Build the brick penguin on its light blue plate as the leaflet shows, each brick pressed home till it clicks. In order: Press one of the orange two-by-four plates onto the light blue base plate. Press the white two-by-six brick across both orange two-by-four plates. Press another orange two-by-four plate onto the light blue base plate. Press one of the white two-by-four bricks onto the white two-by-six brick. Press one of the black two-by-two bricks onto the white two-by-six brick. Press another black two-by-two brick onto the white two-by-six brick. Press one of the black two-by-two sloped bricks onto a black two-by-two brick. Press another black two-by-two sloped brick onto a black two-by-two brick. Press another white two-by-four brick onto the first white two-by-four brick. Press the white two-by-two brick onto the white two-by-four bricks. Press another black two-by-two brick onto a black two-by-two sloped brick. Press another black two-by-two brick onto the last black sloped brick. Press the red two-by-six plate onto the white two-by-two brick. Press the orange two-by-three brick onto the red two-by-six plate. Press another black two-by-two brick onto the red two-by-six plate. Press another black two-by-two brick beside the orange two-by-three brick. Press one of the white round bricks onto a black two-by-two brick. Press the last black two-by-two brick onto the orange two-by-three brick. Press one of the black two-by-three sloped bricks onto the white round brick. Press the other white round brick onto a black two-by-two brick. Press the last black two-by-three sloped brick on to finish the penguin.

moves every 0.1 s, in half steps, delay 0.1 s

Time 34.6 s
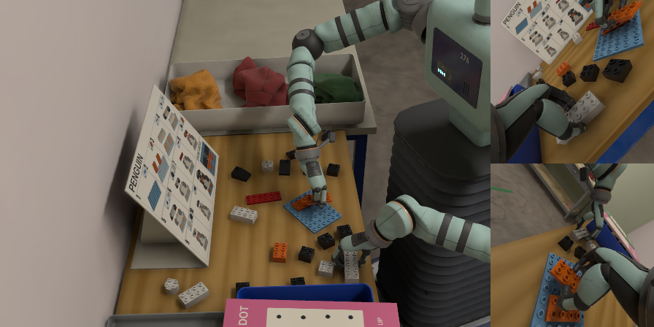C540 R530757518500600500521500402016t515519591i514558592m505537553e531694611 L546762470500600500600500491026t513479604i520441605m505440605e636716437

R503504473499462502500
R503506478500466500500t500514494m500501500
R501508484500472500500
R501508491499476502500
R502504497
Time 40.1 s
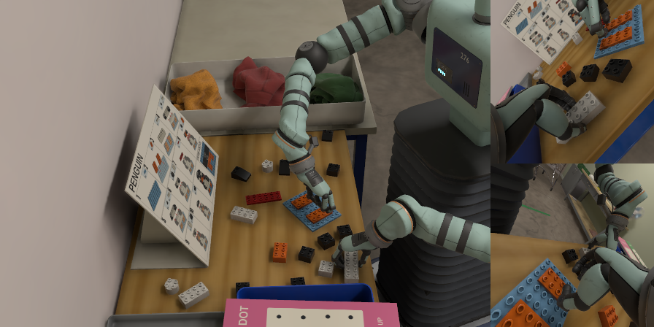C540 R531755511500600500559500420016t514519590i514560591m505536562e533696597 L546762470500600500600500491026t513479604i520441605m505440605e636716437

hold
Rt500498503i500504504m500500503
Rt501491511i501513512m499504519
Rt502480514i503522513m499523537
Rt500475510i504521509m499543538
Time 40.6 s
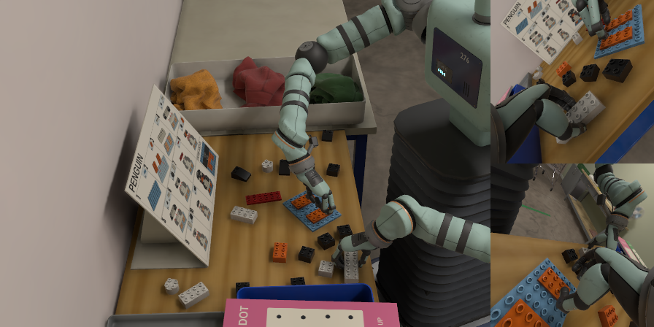C540 R531755511500600500560500420026t514514597i514568600m505537573e533696597 L546762470500600500600500491026t513479604i520441605m505440605e636716437

Rt499479503i505514502m500545524
Rt498488499i504505500m502531508
Ri503503499m501518501
hold
hold
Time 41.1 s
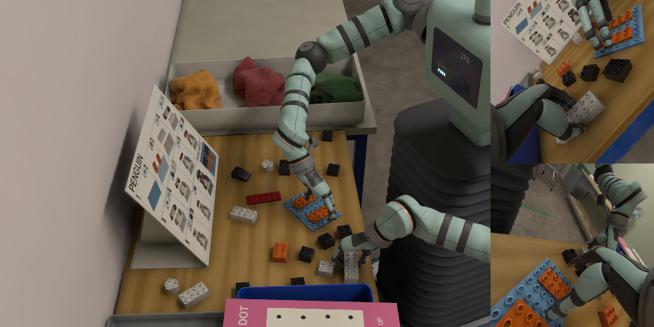C540 R531755511500600500560500420081t513490603i520585606m505587606e533696597 L546762470500600500600500491026t513479604i520441605m505440605e636716437

hold
R492486502500508500500t500508501i500497500m500497499 L501470503500494500500
R479474503500520500500t500514501i500492500m500491499 L498442506500488500500
R460474507500528500500t500515501i500490500m500489500 L491424521499480502500
R444482508500534500500t500506500m500488500 L483416539500474500500
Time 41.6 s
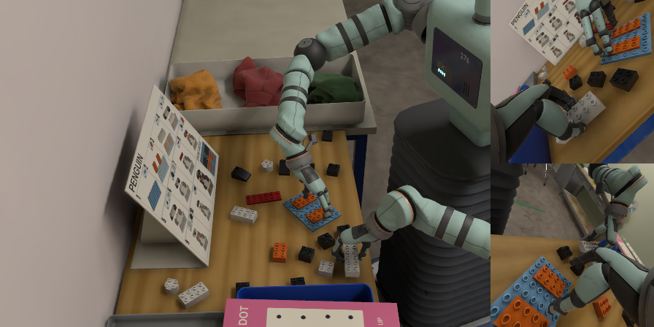C540 R527752511500600500551500414070t513499604i520580607m505584605e532694598 L545754471500600500600500498026t513479604i520441605m505440605e635715436

R437488508500536500500t499504500i500499499m500495500 L472430563498470499500
R437492508500536500500i500497500m500495500 L461456580498468499500t503477492
R437496508499536502500t500505500i500499500m500499500 L457476589500468500500
R438496507499538502500t501511500i500496500m500496500 L458490592500470500500
R438496507499538502500t500501500i500501500m500499500 L458496592500470500500
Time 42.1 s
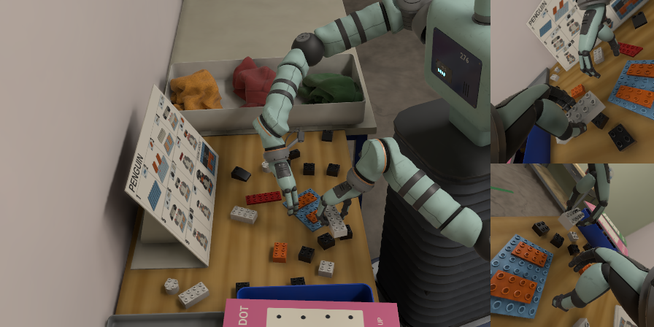C540 R509751513501600500519500402056t513506604i520574606m505575605e530691601 L535741491500600500596500527026t513479604i520441605m505440605e614719447

R438496507501536503500t500498500i500499500m500499500 L459500593499468502500
R438498507502536501500 L462516590499468502500
R438500507500536500500t500497500 L464532579499470502500
R439502505499536502500 L476544554500474500500e473504562
R442506504501536503500 L489548527502480501500
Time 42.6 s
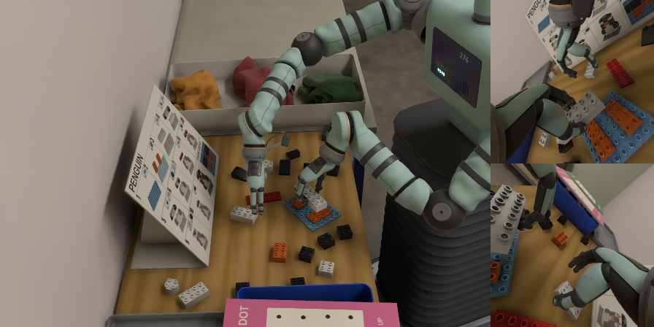C540 R493751515501600500487500401054t513506605i520573606m505574605e530689598 L525745513500600500586500552026t513479604i520441605m505440605e596725475

R455512503501530503500 L500532507
R471514500501522503500
R488508499499514502500 L504498498500500500500
R500500500
hold
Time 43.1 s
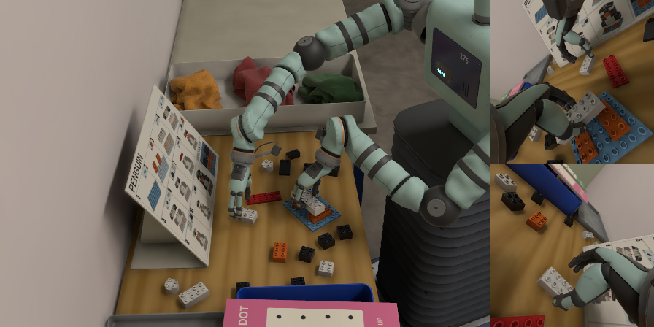C540 R481754515500600500462500407055t513506605i520573606m505574605e531690593 L523752516500600500581500559026t513479604i520441605m505440605e595726480

hold
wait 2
R504496501
R507496500e497494493
hold
hold
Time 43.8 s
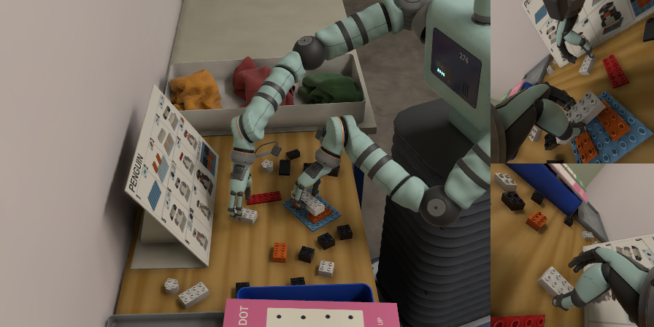C540 R481754515500600500462500407055t513506605i520573606m505574605e531689594 L523752516500600500581500559026t513479604i520441605m505440605e595726480

L501498498
hold
R503506499t500505500i500496500m500495500 L502506501
R504526501502500501500 L501520506500504500500
R504534501i500496500 L499526504
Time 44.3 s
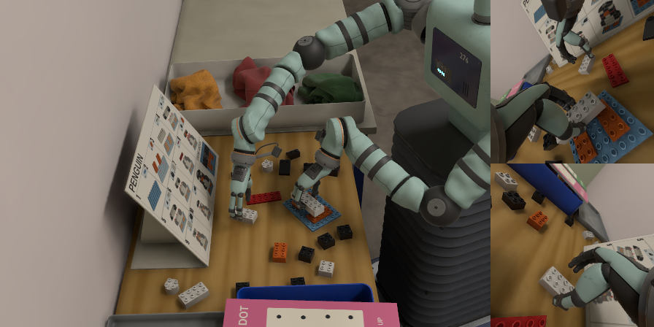C540 R481756515500600500462500407051t513508605i520572606m505572605e531690593 L523754517500600500581500559026t513479604i520441605m505440605e595726479

R503528502t500504500i500496500m500495500 L502518501
R503516502t500504500i500496500m500495500 L503508499
R504504501500500500500t500504500i500495500m500495500
Rt500504500i500495500m501495500
Rt500504500i500495500m501495500
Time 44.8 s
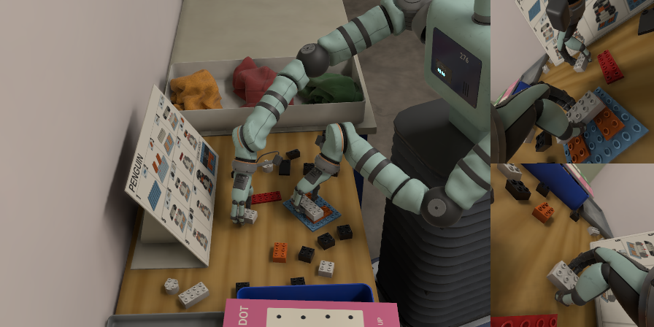C540 R482762515500600500462500407039t513514605i520565606m505564605e533694590 L523758517500600500582500558026t513479604i520441605m505440605e595726479

Rt500504500i500494500m500495500
Rt500504500i500494500m500495500 Lm500511497
Rt500504500i500494500m500495500
Rt500499500m500499500
Rt500509498i500496499m500497499
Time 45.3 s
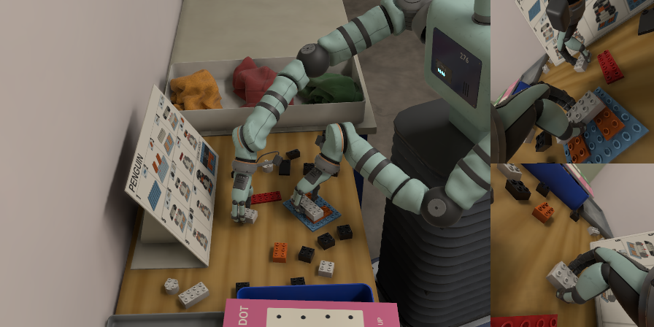C540 R482762515500600500462500407029t513517605i520558606m506558606e533694590 L523758517500600500582500558026t513479604i520441605m505440605e595726479

Rt501519495i499492497m499493497
Rt502527492i499489497m499489496
Rt503525493i498489497 L502498501
Rt503525492i498487496m500488495 L502492501
L502490501500502500500
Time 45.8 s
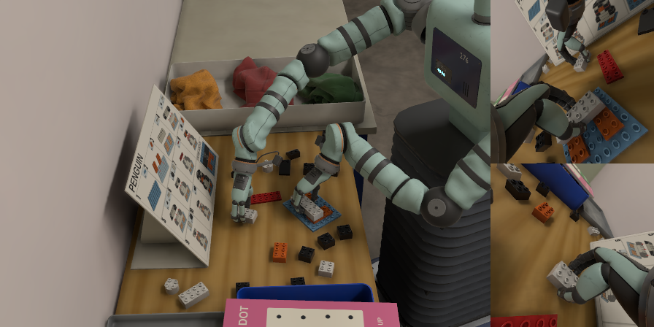C540 R482762515500600500462500407026t513519604i520558606m505558605e533694590 L523758517500600500582500558026t513479604i520441605m505440606e595726479

hold
L502498501499502502500
L502502501
L503512499
L503528499
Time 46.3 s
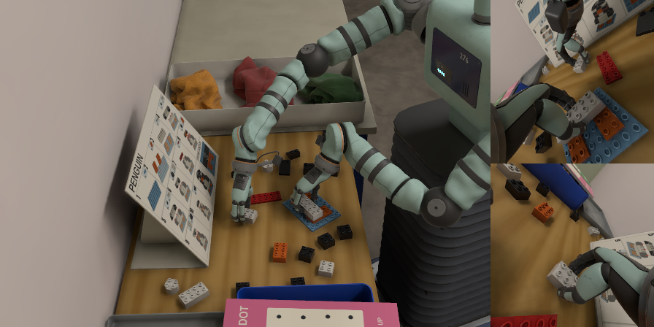C540 R482762515500600500462500407026t513519604i520558605m506558605e533694590 L523758517500600500582500557026t513479604i520441605m505440606e595726479

L503532499
L503524499501500498500m500512496
hold
hold
hold
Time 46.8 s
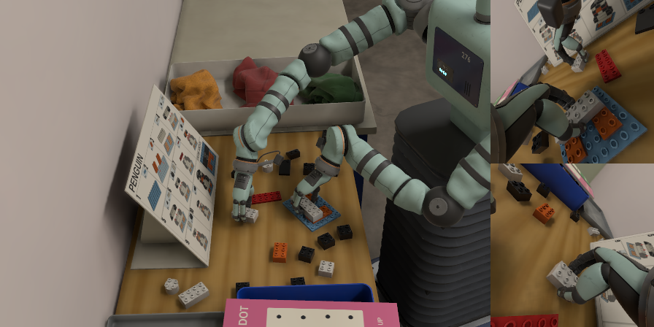C540 R482762515500600500462500407026t513519604i520558605m506558605e533694590 L523760517499600500583501556026t513479604i520441605m506441605e595725478

L503508499t501488497i499506499m499506498e498498496
L503496499t500499500i500499500m500500501e498496496
L503494499t500501500i500499500m500499500
L504496501t500501500i500498500m500498500
Lt500501500i500498500m500498500
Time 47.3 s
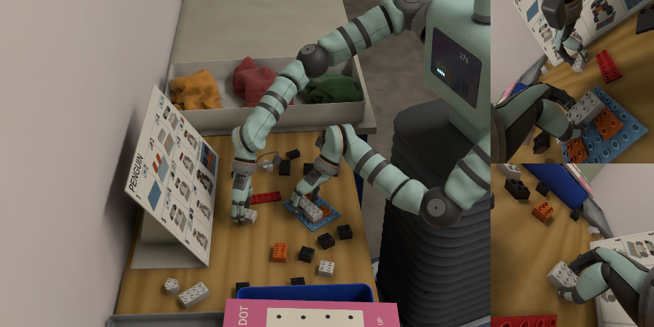C540 R481762515500600500462500407026t513519604i520557605m506558605e533694590 L522759517500600500583500556029t513481604i520439605m506439605e595725478

L504492501t500502500i500497500m500497500
L504472498500504500500t500509500i500491500m500491500
L506454492500510500500t500512500i500489500m500489500
L511460476500520500500
L518472462500532500500t499506500
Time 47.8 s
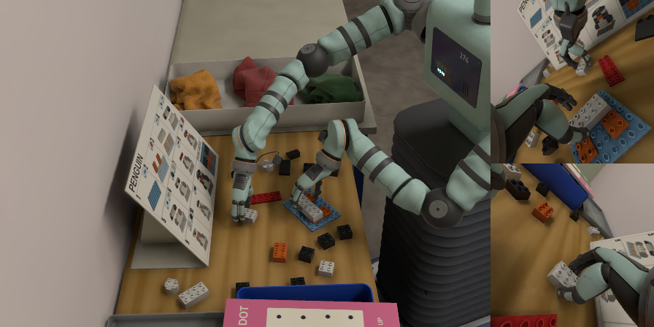C540 R482762515500600500462500407026t513519604i520557605m506558605e533694590 L523753516500600500586500552048t513490604i520430605m506430605e595725477

L518484462500536500500e516476422
L515492467500536500500
L513494470500536500500
L512496474500536500500
L513498477500536500500
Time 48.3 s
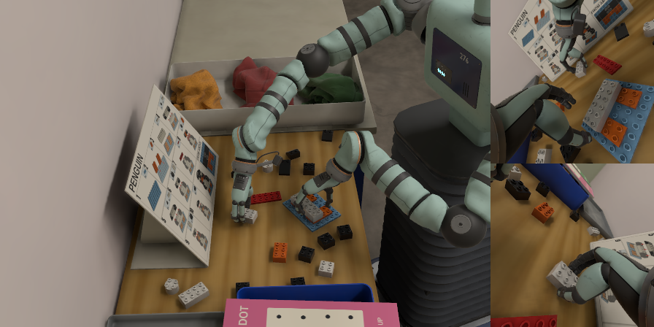C540 R482762515500600500462500407026t513519604i520557605m506558605e533694590 L527750506500600500598501519055t513494604i520427605m506427605e600719458

L512498479501536498500
L509498479501536498500
L508500481500536500500
L509500482500536500500
R503492502500502500500 L509500482500536500500
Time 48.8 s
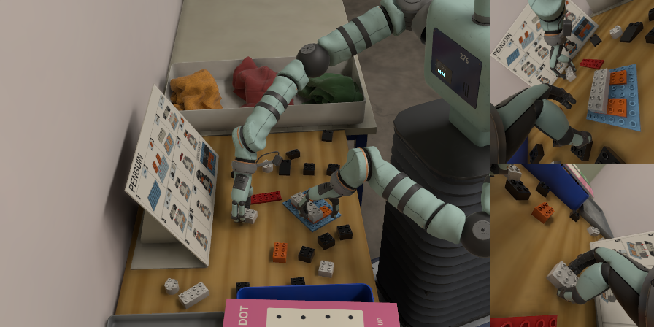C540 R482762515500600500462500407026t513519604i520557605m506558605e533694590 L530750500500600500599500484055t512494604i520427605m506427605e606713446

R509470501500506500500 L508500484500536500500
R523450501500514500500 L507500486500536500500
R553446504500524500500 L509500487500536500500
R582452507501532498500 L509500487500538500500
R597462507501538498500 L509502487500538500500
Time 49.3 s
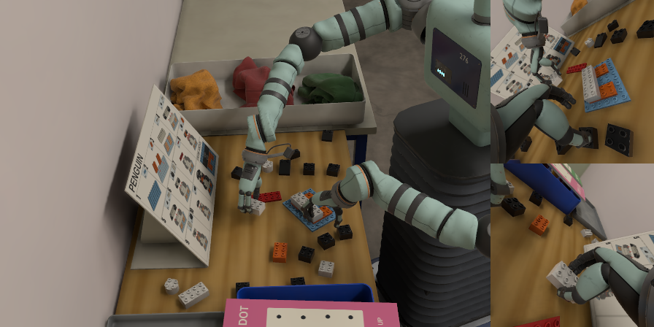C540 R489753515500600501450500414026t513519604i520557605m506558605e529685598 L532751496500600500587500451055t512494604i520427605m506427605e610707439

R602470506500538500500 L506502487500536500500
R602480506500538500500 L506502487500536500500
R598490505501538498500e501506491 L506504487500536500500
R583502502498532499500e503512481 L507506490500536500500
R561510502500524500500 L506504492500536500500
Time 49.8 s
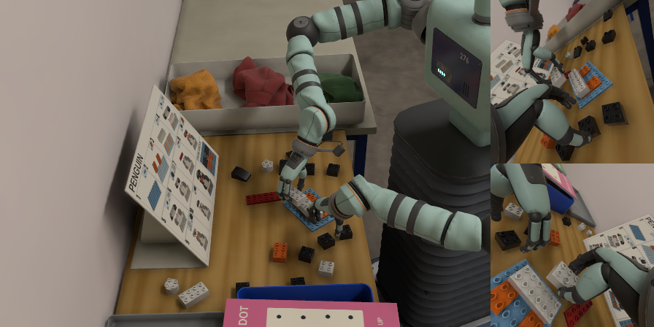C540 R516748517500600500422500437026t513519604i520557605m506558605e527680603 L533753492500600500565500424055t512494604i520427605m506427605e610703436

R535508502501514498500 L504502493500530500500
L505502496500524500500
L503500499
hold
hold
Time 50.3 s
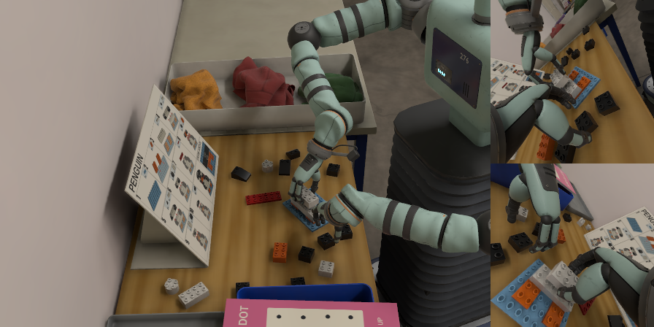C540 R522749517500600500417500444026t513519604i520557605m506558605e528682600 L534754490500600501548501412055t512494604i520427605m506427605e608702437

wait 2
R501498503
R499498504 L501498503
L502498504498502499500
hold
L502498501500500500500
hold
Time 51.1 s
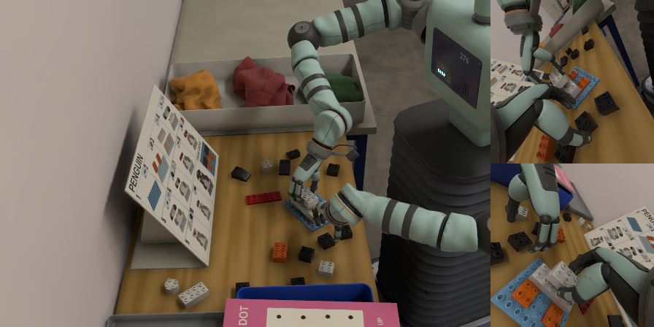C540 R522749517501600500417500444026t513519604i520557605m506558605e528682600 L534754490500600500547500412055t512494604i520427605m506427605e608702437

R503504502 L502508501t500493500i500506500m500505500
R506514502 L502528501
R508516503 L501536503m500505500
R503512502 L501528503499500502500t500495500i500505500m500505500
R501508503 L502516501t500496500i500505500m500505500
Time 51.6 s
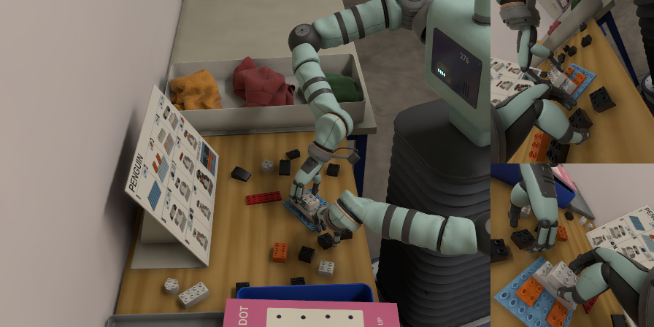C540 R523752517501600500417501444026t513519604i520557605m506558605e528684600 L534760490500600500547500412044t513488604i520432605m506431605e608705439

Li500505500m500505500
Lt500497500i500505500m500505500
R502498501 Lt500497500i500505500m500505500
Lt500497500i500504500m500505500
Lt500496500i500504500m500505500
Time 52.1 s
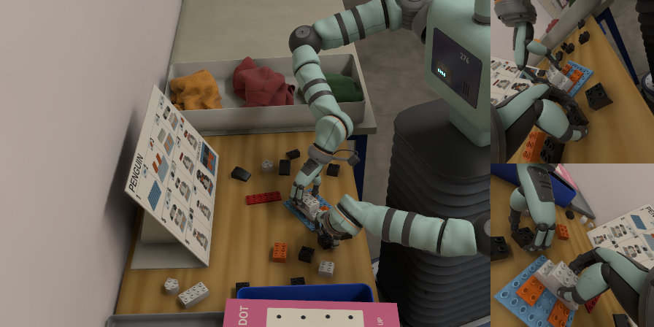C540 R523754517500600500417500444026t513519604i520557605m506557605e529685600 L534762490500600500547500412032t513484604i520439605m506439605e608706440

Lt500501500i500505500m500505500
Lt500497500i500501500m500502500
Lt501487498i499505499m500505498
Lt502476494i499508497m499508496
Lt502475493i499510497m499510496
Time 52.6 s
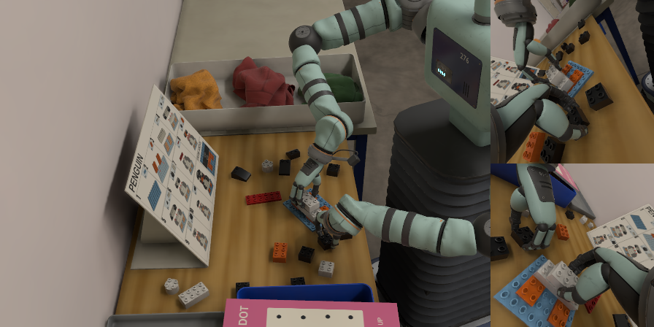C540 R523754517501600500417500444026t513519604i520557605m506557605e529685600 L534762490500600500547500412027t513482604i520442605m506442605e608706440

Lt502475492i499513496m499512495
R502500501
R502512501
R502528501
R502532501500498500500t503525492i499488497m499489497
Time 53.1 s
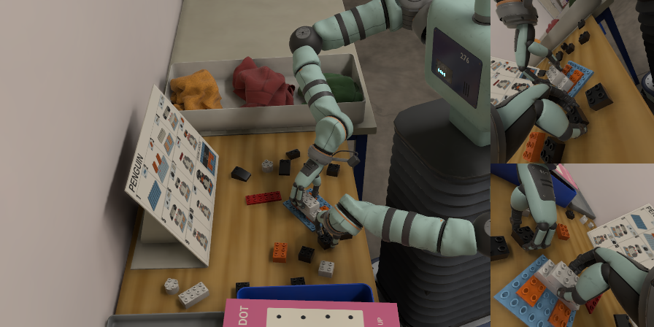C540 R523755517500600500417500444026t513519604i520557605m506557604e529686600 L534762490500600500547500412026t513481604i520442605m505442605e608706440

R502526504
hold
hold
hold
R502510501t501513498i499494499m500494499
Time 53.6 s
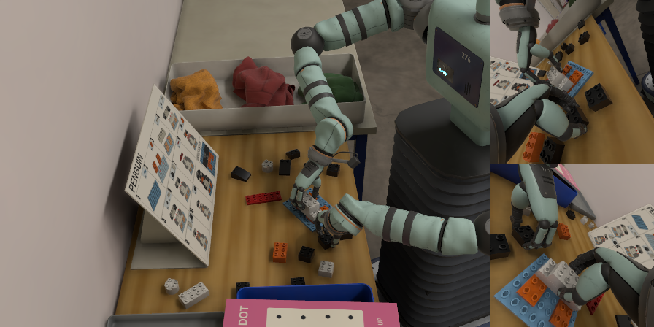C540 R523755517500600499418500443026t513519604i520557605m505557604e529687600 L534762490500600500547500412026t513481604i520442605m505442605e608707440

R502498501t500501500i500500501m500499500 L497494501
R502498501t500499500i500501500m500501500 L496478502500494500500
Rt500499500i500502500m500502500 L496462507500486500500
Rt500499500m500503500 L493460514500476500500
R505492503t500498500i500503500m500503500 L489466519500468500500
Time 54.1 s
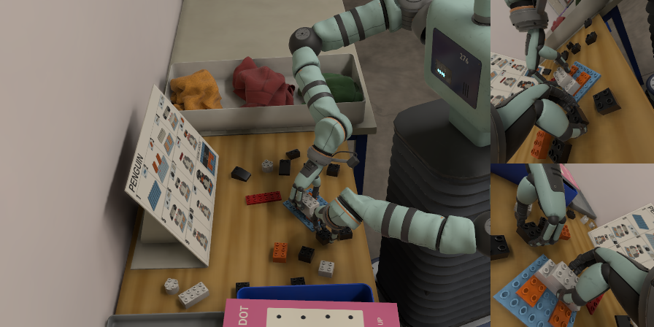C540 R523755517501600500418501443030t513516604i520559605m505559605e529686600 L532757491500600500554500416026t513481604i520442605m505442605e608705439

R502470504502496501500t500493500i500509500m500509500 L489474519502466501500
R503444509500490500500t500490500i500513500m500513501e489458512 L492480519502464501500
R521434533500482500500 L493484517500464500500
R538436562500472500500 L495484518500464500500
R547458582500466500500 L498486518500464500500
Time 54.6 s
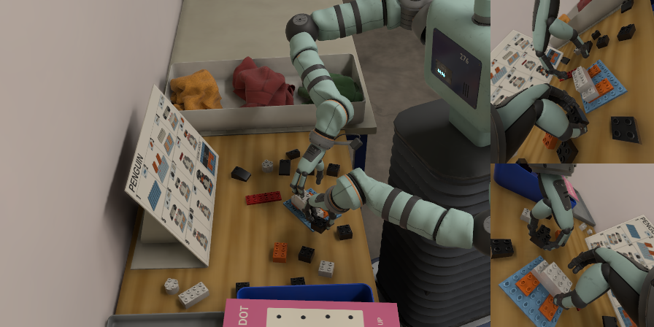C540 R526743522500600500424500435052t512507604i520571606m505572606e527679605 L529752496500600500579500438026t513481604i520442605m505442605e607703438

R553482593500466500500 L498488518500464500500
R557496595501466498500 L497488515500462500500
R556506593501466498500 L498488513500462500500
R552528588501466498500e530498588 L498490513500464500500
R545550576501468498500e532510572 L498490513500464500500
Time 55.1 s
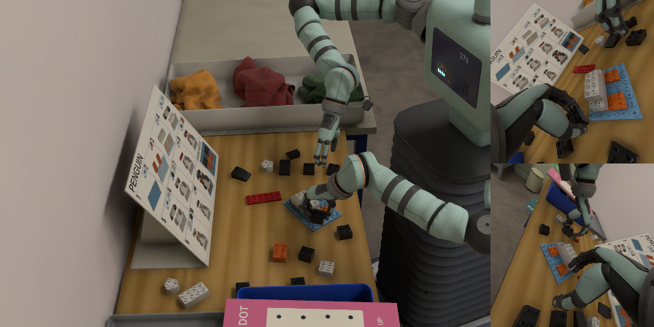C540 R540741547499600500449499414055t512505604i520573605m505573606e531673632 L528749500500600500595500470026t513481604i520442605m505442605e605706441

R530560549501472498500e523524542 L499490512500464500500
R514558522500478500500e510526514 L501492513500464500500
R506536506500488500500e503516499 L502494511500464500500
Re499504497 L501492510500464500500
R503498499 L502492511500464500500
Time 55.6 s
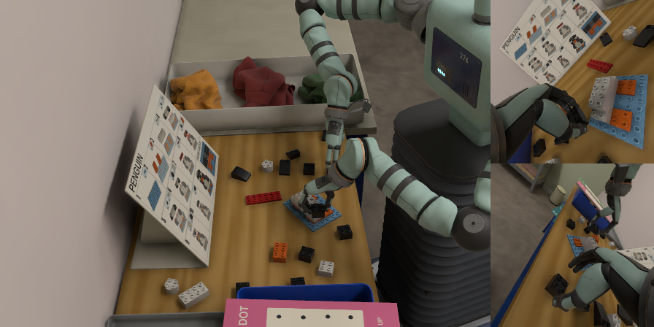C540 R545754556500600500467500406055t512505604i520573605m505573606e536678642 L528747503500600500600500501026t513481604i520442605m505442605e602711448

L504494512500464500500
L504494512500464500500
L504496512498464499500
R503498499 L505498511497464501500
L503500509499464502500
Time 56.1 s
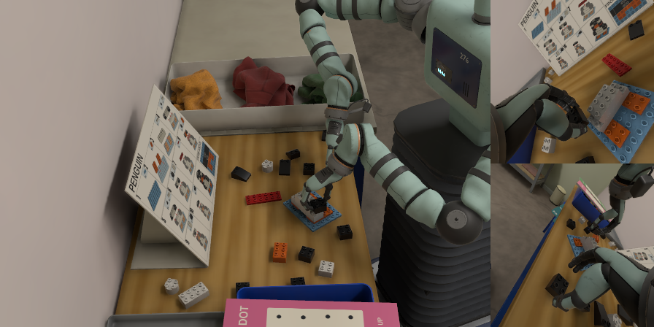C540 R545754556500600500467500406055t512505604i520573605m505573606e536678642 L528746506500600500592500539026t513481604i520442605m505442605e598716457

L504500508500470500500
L504500505500478500500
L503498502500488500500
hold
L503498499
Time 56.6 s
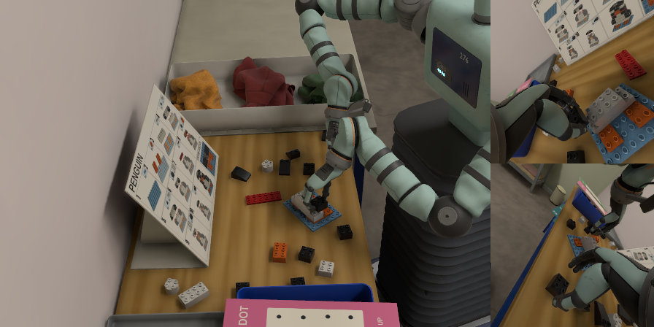C540 R545754556500600500467500406055t512505604i520573605m505573606e536678642 L529747508500600500582500557026t513481604i520442605m505442605e596722467

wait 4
R502496497
hold
hold
hold
R503520499t500506500i500496500m500495500 L504516501
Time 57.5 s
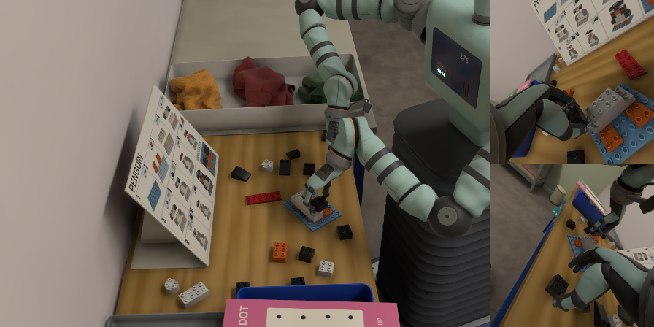C540 R545754555500600500467500406055t512505604i520573605m505573606e535678642 L529747508500600500582500557026t513481604i520442605m505442605e596722467

R504540501 L504534501
R502534501t500506500i500496500m500495500 L502528501
R502522501t500505500i500495500m500495500 L501514503
R503510499t500504500i500495500m500495500 L502506501
Rt500504500i500495500m500494500 L504506501
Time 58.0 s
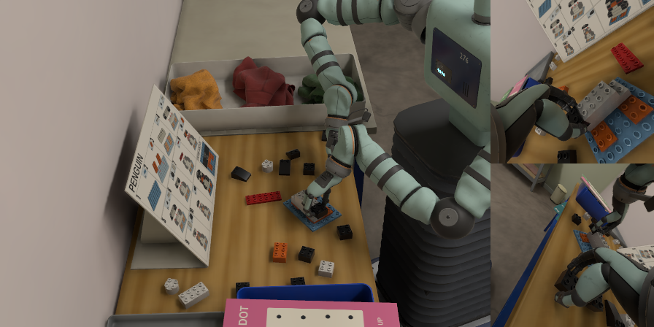C540 R545762556500600500467500406043t513511604i520568606m505567606e536684642 L529753508500600500582500557026t513481604i520442605m505442605e598722467

R503498499t500504500i500495500m500494500 L504514501
Rt500504500i500495500m500494500 L503522499
Rt500504500i500494500m500494500 L503520499
Rt500504500i500494500m500494500
Rt500499500i500494500m500499499
